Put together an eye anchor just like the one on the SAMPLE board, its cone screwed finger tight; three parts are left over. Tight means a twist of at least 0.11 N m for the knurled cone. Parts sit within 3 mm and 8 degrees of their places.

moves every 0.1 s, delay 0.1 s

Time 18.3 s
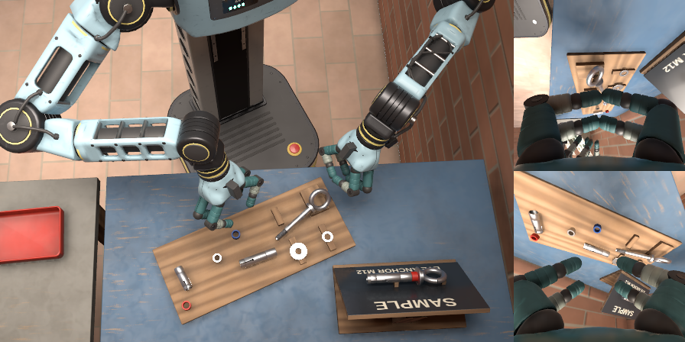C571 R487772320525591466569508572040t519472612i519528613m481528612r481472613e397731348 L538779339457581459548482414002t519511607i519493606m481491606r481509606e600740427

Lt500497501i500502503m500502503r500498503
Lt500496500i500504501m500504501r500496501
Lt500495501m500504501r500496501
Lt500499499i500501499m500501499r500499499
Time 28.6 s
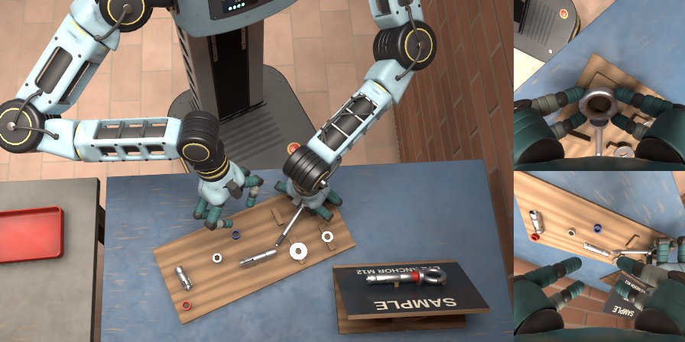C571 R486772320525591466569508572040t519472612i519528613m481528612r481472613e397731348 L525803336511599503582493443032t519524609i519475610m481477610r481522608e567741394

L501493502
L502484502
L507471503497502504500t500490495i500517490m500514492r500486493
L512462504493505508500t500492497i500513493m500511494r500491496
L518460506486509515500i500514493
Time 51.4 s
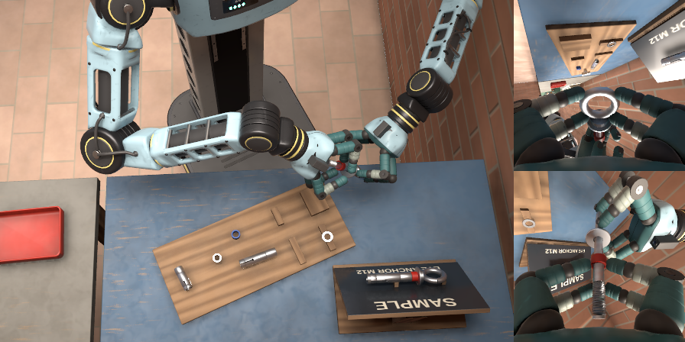C571 R540756335577563485555449566015t519484609i519515609m481513608r481488607e429753348 L543773340435544438558476422033t519525610i519476610m481479610r481521609e603741446

Rt500496500i500503500m500504500r500497500
Rt500494499i500505499m500506500r500494500
Rt500491500i500509500m500510501r500490501
Rt500495500i500507500r500491502
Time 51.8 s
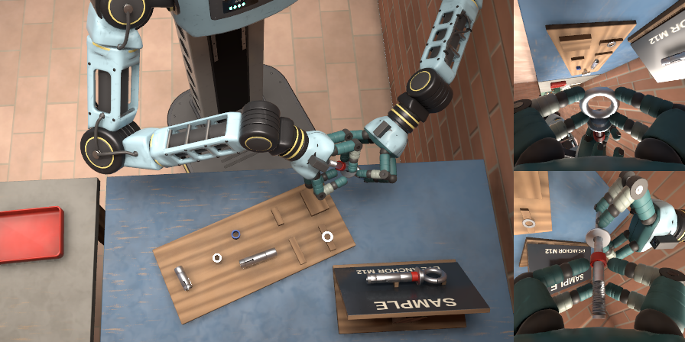C571 R540756335577563485555449566023t519479609i519518609m481517608r481484607e429753348 L543773340435544438558476422033t519525610i519476610m481479610r481521609e603741446

Rm500506501
Rr500496501
hold
R498498500 Lt500489495m501513492
R491487498m500501500e494492493
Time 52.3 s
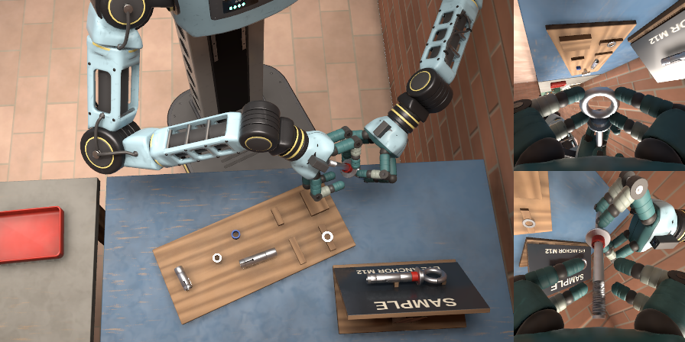C571 R540756335576563485555449566033t519475609i519524609m481524609r481476609e429753348 L543773340435544438558476422033t519525610i519476610m481479610r481521609e603741446

R481475494499500500500
R470468489498498502500
R463471484496496505500
R459491478491489513500
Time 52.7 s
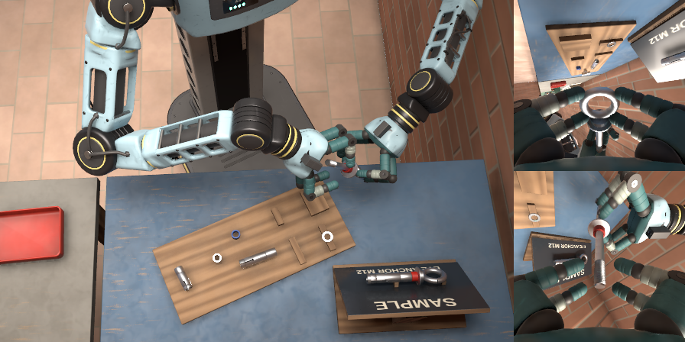C571 R534748332576563485555450567033t519475609i519524609m481524609r481476609e423748345 L543773340435544438558476422033t519525610i519476610m481479610r481521609e603741447

R459514473486482522500
R461532471483475528500
R463541470483471530500
R466545471484468530500
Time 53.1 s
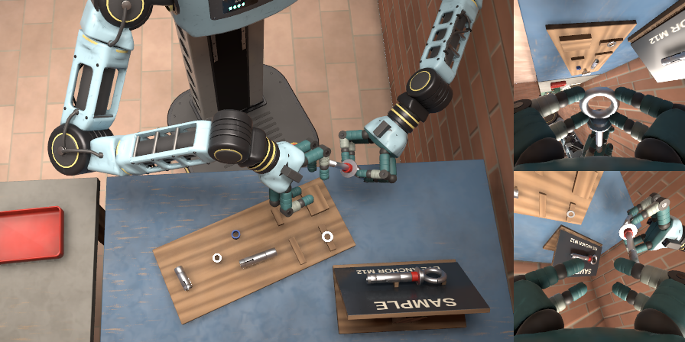C571 R519755322559580489546478586033t519475609i519524609m481524609r481476609e417740341 L543773340435544438558476422033t519525610i519476610m481479610r481521609e603741447

R467547472486467530500
R468548474489466530500
R469549474491465530500
R471551475494465528500
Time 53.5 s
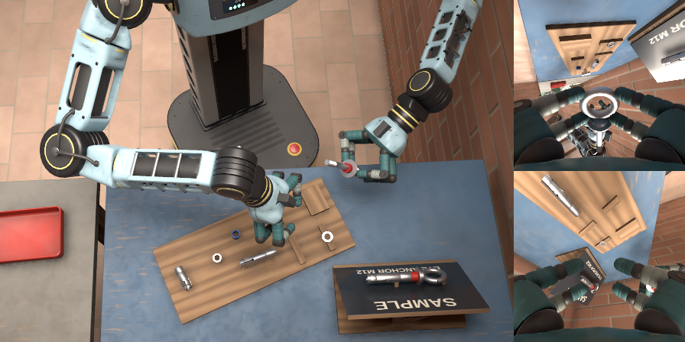C571 R508771313533594495512502599033t519475609i519524609m481524609r481476609e418736338 L543773340435544438558476422033t519525610i519476610m481479610r481521609e603741447

R473551476496465527500
R477548480499470523500
R481542484500475519500
R487535489500482513500
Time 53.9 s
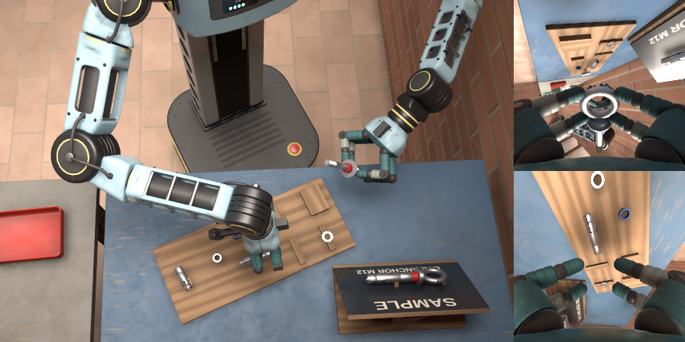C571 R500786306509600500478502598033t519475609i519524609m481524609r481476609e425736336 L543773340435544438558476422033t519525610i519476610m481479610r481521609e603741447

R492527494500489508500
R496517498
R498508500499498501500
hold
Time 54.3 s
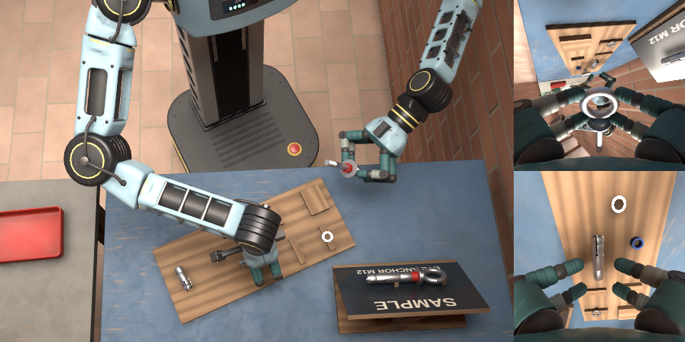C571 R497794304500600501465499594033t519475609i519524609m481524609r481476609e428737335 L543773340435544438558476422033t519525610i519476610m481479610r481521609e603741447

hold
hold
R500509500t500501499i500498499m500498499r500502499
R501517500t500503499i500495498m500495498r500505498
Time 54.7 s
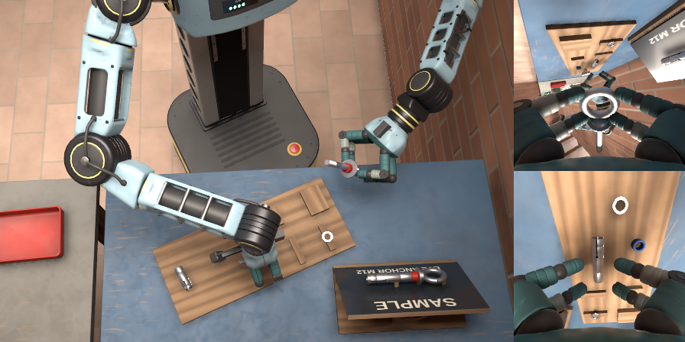C571 R497794304500600500465500594033t519475609i519524609m481524609r481476609e428737336 L543773340435544438558476422033t519525610i519476610m481479610r481521609e603741447

R501524500t500501499i500498499m500498499r500502499
R501525500t500503499i500496498m500495498r500504498 Lm501513493r501485488
R500522500t500501500i500499500m500499500r500501500
R499519500t500502499i500496499m500497499r500503499
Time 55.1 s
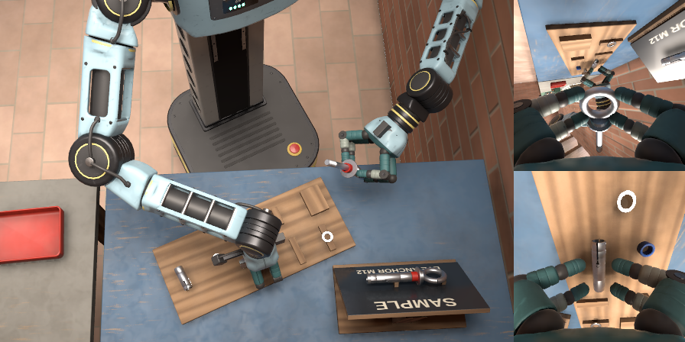C571 R498802304500600500465500594027t519478608i519521608m481521607r481479607e429739337 L543773340435544438558476422033t519525610i519476610m481479610r481521609e603741447

R500512501t500500501i500501501m500502502r500498502
hold
hold
Ri500502501
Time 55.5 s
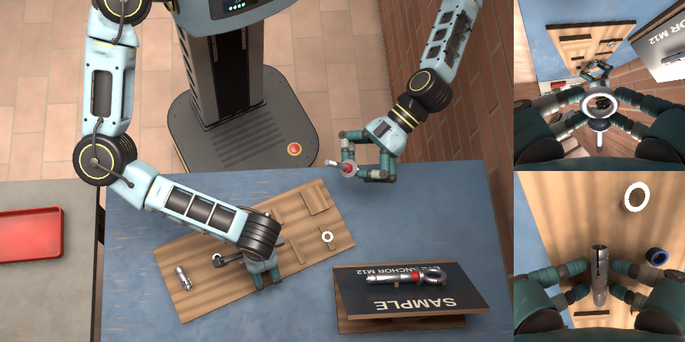C571 R498806304500600500465500594026t519478608i519521608m481521609r481479608e430740337 L543773340435544438558476422033t519525610i519476610m481479610r481521609e603741447

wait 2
R499501501t500505500i500495500m500495500r500504500
hold
Rr500505500
Rt500504500i500495500m500496500r500505500
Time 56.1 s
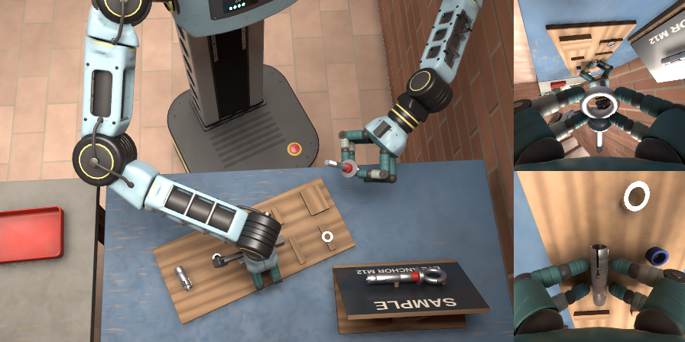C571 R498806304500600500465500594019t519482609i519518609m481518609r481482609e430740337 L543773340435544438558476422033t519525610i519476610m481479610r481521609e603741447

Rt500501500i500499500m500499500r500501500
Rt500502499i500496498m500496498r500503498
Rt500504497i500494496m500493496r500506496
Ri500493495m500492495r500507495
Ri500494496m500494496r500506496
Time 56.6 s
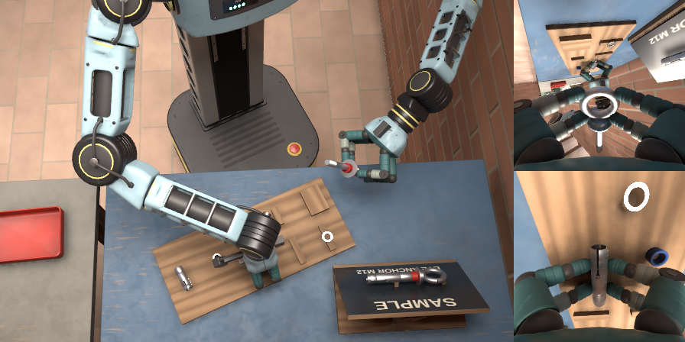C571 R498806304500600500465500594014t519485608i519515608m481515608r481484608e430740337 L543773340435544438558476422033t519525610i519476610m481479610r481521609e603741447

hold
R500497500
R500493500
R500488500
R500485501
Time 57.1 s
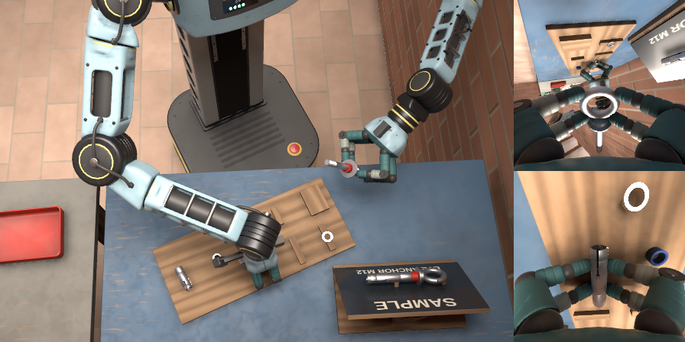C571 R498805303500600500465500594014t519485608i519515608m481515608r481484608e429740337 L543773340435544438558476422033t519525610i519476610m481479610r481521609e603741447

R499482501
R499481501
R499482501
R500486501
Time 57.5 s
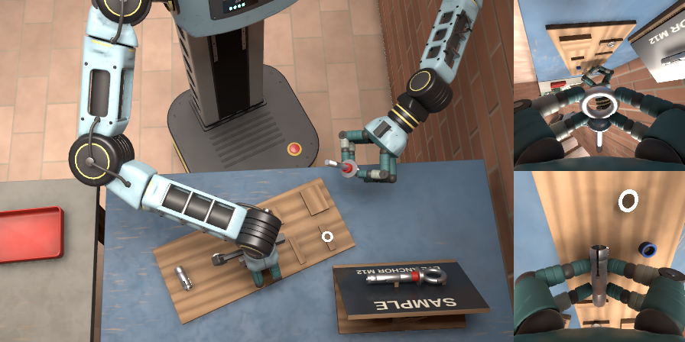C571 R498799304500600500465500594014t519485608i519515608m481515608r481484608e428738336 L543773340435544438558476422033t519525610i519476610m481479610r481521609e603741447

R500491501
hold
hold
hold
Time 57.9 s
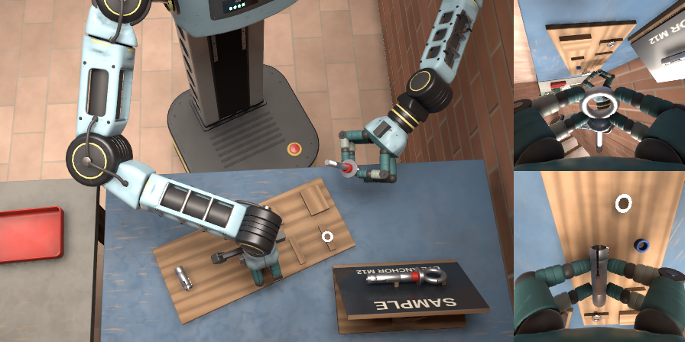C571 R498796304500600500465500594014t519485608i519515608m481515608r481484608e428737336 L543773340435544438558476422033t519525610i519476610m481479610r481521609e603741447

R503486502499494497500 L500500501500499502500
R507472504498488492500 L500500501500498503500
R514459506496477485500 L500500501501497505500
R519455508493469480500 L500499501501496506500
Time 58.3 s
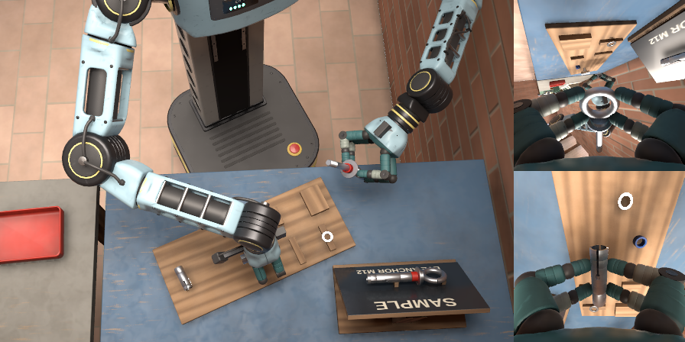C571 R500789304507600498455505589014t519485608i519515608m481515608r481484608e425735335 L543773340435543437560478423033t519525610i519476610m481479610r481521609e603742447

R523455509490464477500 L500499501502495508500
R524457511487462476500 L500499501502494509500
R525460511484463476500 L500500501502494510500
R525462511481463476500 L499500501502494510500
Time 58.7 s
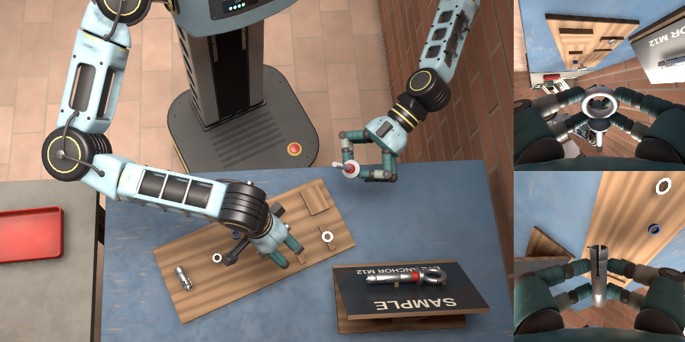C571 R510772308538592493425535556014t519485608i519515608m481515608r481484608e418732336 L543773340434537434567487427033t519525610i519476610m481479610r481521609e602743449

R525463511479464476500 L499499501502494511500
R525464511476466476500 L500499501502494511500
R526465511473468476500 L500499501502495510500
R526466512471470477500 L500499501501495510500
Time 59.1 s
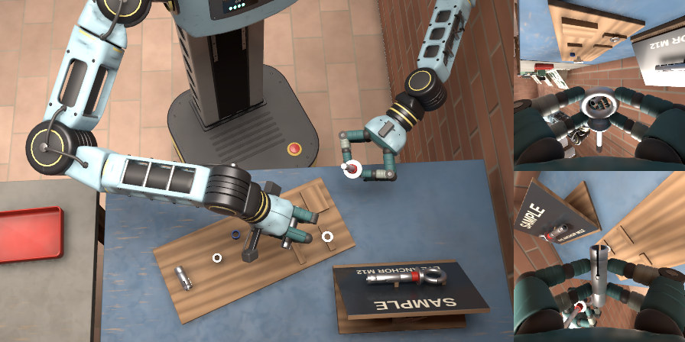C571 R518762311561579490423561518014t519485608i519515608m481515608r481484608e412731338 L543772340435531431572496431033t519525610i519476610m481479610r481521609e601745451

R526466512469472477500 L500500501501496509500
R526467512467474477500 L500500501501496509500
R527467512465476477500 L500500501501496508500e497503503
R527467513463478478500 L499499501501496508500
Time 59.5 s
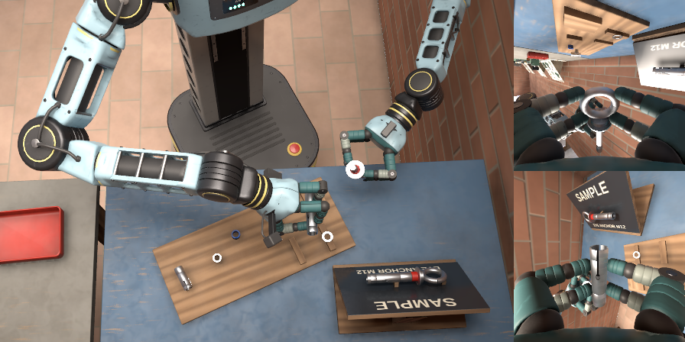C571 R528748315584553487446576465014t519485608i519515608m481515608r481484608e409732340 L544772340435525428575506434033t519525610i519476610m481479610r481521609e599747453

R528467514461481478500 L499499501501497507500m501512494
R528468515460484478500 L500500501501497507500
R529468515459487478500 L500500501501498506500
R529468516460490479500 L500500501501498505500
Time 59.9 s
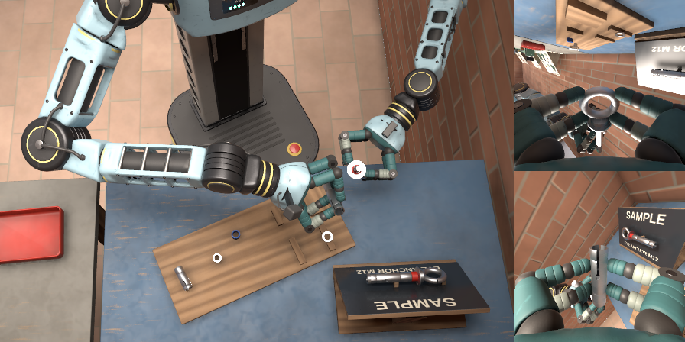C571 R537738318595529486470564429014t519485608i519515608m481515608r481484608e411735341 L544772340436521426576512437033t519525610i519476610m481479610r481521609e598748454

R529471518463493481500 L499499501501498505500
R528476518469496484500 L499500501501498504500
R523485517479498489500 L499500501501499504500
R517494515 L500500501500499503500
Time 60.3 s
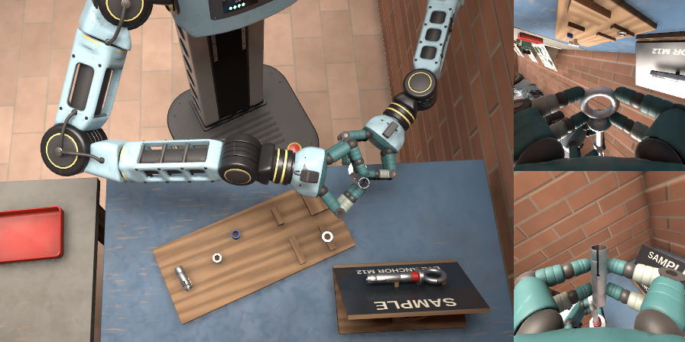C571 R547729324599505486485537408014t519485608i519515608m481515608r481484608e418742342 L543772340436519425577517438033t519525610i519476610m481479610r481521609e597749454

R510500510496500497500
hold
hold
hold
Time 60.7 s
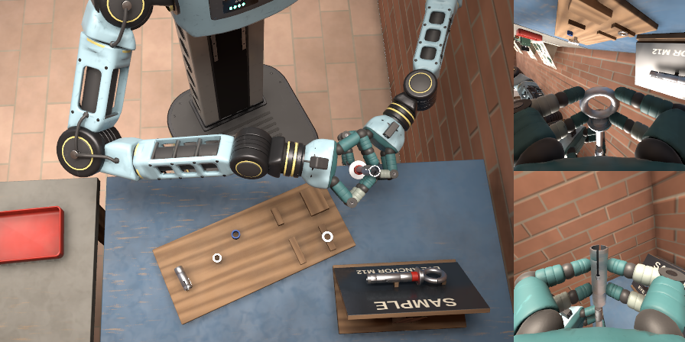C571 R549729326599502486486534407014t519485608i519515608m481515608r481484608e421746343 L544771340436518425577518439033t519525610i519476610m481479610r481521609e596750455

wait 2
R500503503499500500500
R500507506498500500500
R501513508
R501516509
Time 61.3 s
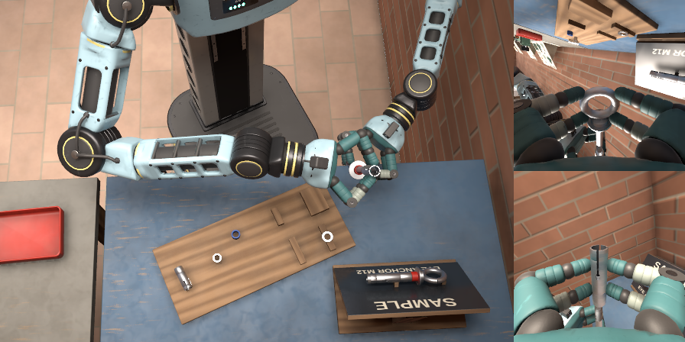C571 R549730327599502486486533407014t519485608i519515608m481515608r481484608e421747345 L544772340436518425577518439033t519525610i519476610m481479610r481521609e596750455

R500520509
R500523509e500515514
R499524509e500517517
R500524510e501518518
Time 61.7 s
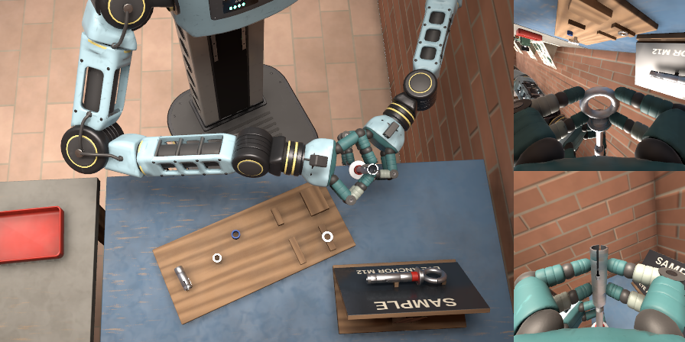C571 R550737329599502486486532407014t519485608i519515608m481515608r481484608e421752349 L544771340436518425577518439033t519525610i519476610m481479610r481521609e596750455

R500523510e500514516
R500523509e500513515
R500521508e500511515
R499520507e500510513
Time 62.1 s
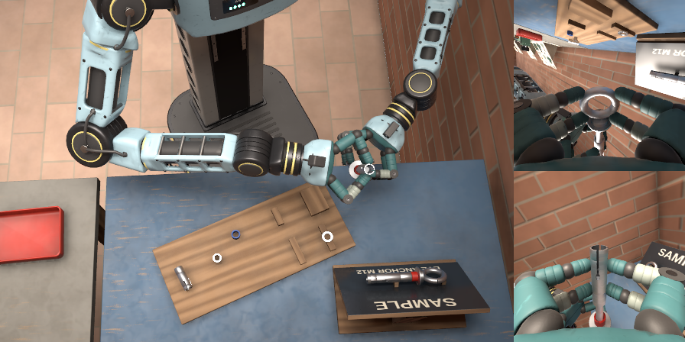C571 R550745332599502486486533407014t519485608i519515608m481515608r481484608e421756354 L544771340436518425577518439033t519525610i519476610m481479610r481521609e596750455

R499517507
R499516507
R500511505
hold
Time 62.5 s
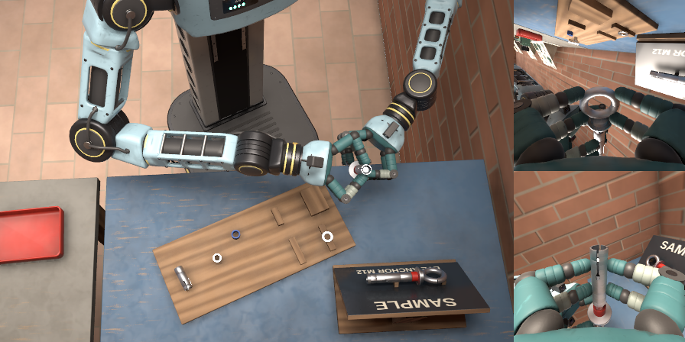C571 R550750334599502486486533407014t519485608i519515608m481515608r481484608e421759357 L544771340436518425577518439033t519525610i519476610m481479610r481521609e596750455

hold
hold
hold
Rt500502499i500497499m500497498r500503498
Rt500500501i500500501m500500499r500500499
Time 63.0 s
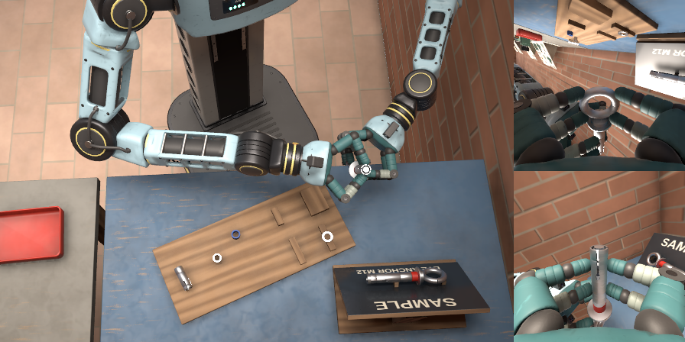C571 R550751334599502486486533407014t519485608i519515608m481515608r481484608e421759357 L544771340436518425577518439033t519525610i519476610m481479610r481521609e596750455

R499500501t500498500i500502500m500502500r500498500
Rt500496500i500504500m500504500r500496500
Rt500492500i500508500m500508501r500492501
Rt500492501i500508500m500509501r500492501
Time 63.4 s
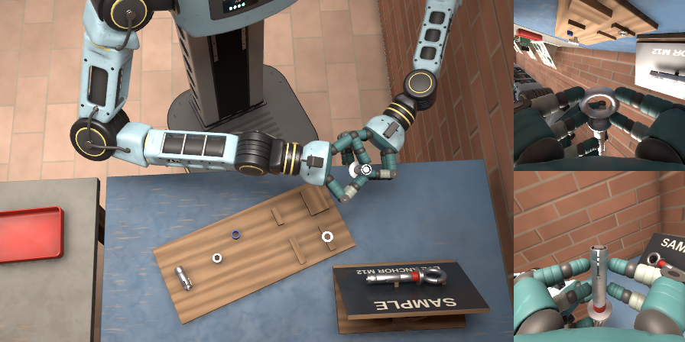C571 R550751334599502486486533407022t519480608i519519608m481519608r481481608e421759357 L544772340436518425577518439033t519525610i519476610m481479610r481521609e596750455

Rt500495501i500506501m500506501r500495501
hold
R491500502
R475501503
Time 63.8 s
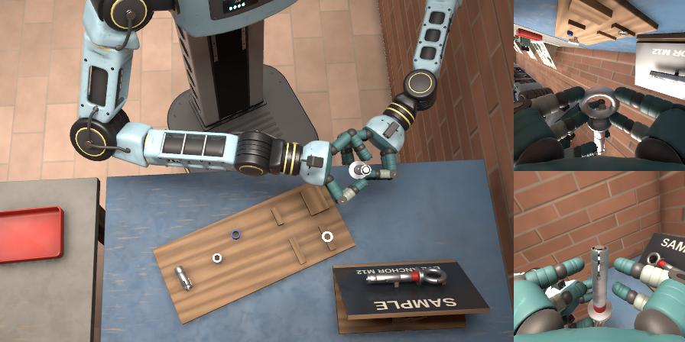C571 R549751334599502486486533407033t519475609i519525609m481524609r481476609e421759357 L544772340436518425577518439033t519525610i519476610m481479610r481521609e596750455

R458504499501500504500
R447510491502500512500
R443516483504500521500
R444521476506500528500
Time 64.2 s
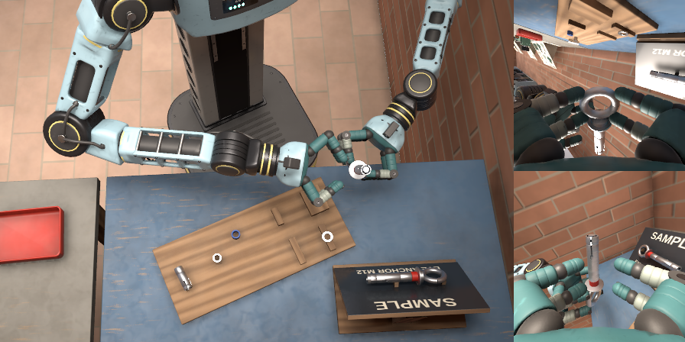C571 R535754332598513486482533407033t519475609i519525609m481524609r481476609e406749356 L543771340436518425577518439033t519525610i519476610m481479610r481521609e596750455

R446523473507500532500
R448523472507501534500
R450523472508501535500
R452523473508501536500
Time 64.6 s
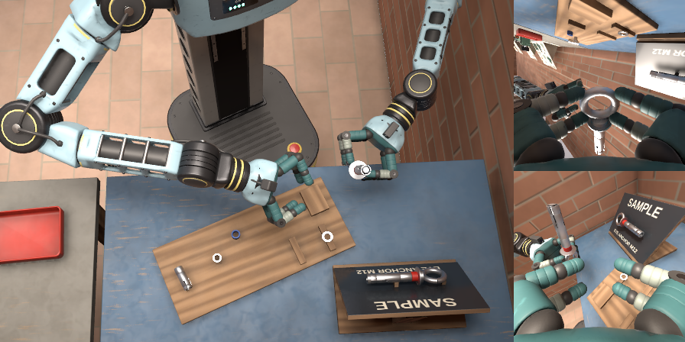C571 R517763323587548487469531410033t519475609i519525609m481524609r481476609e396730349 L544772340436518425577518439033t519525610i519476610m481479610r481521609e596750455

R454524473508501536500
R456524474507502536500
R457525474507502536500
R459526474507502537500
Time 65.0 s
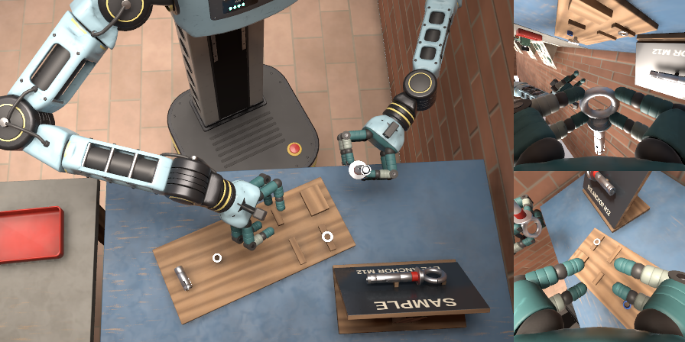C571 R502771314561579491457524413033t519475609i519525609m481524609r481476609e397726346 L544771340436518425577518439033t519525610i519476610m481479610r481521609e596750455

R460527474506502537500 Lt500488494i501518489m501513493r501485487
R461529474506502536500
R463529476505502534500
R467529479504502531500
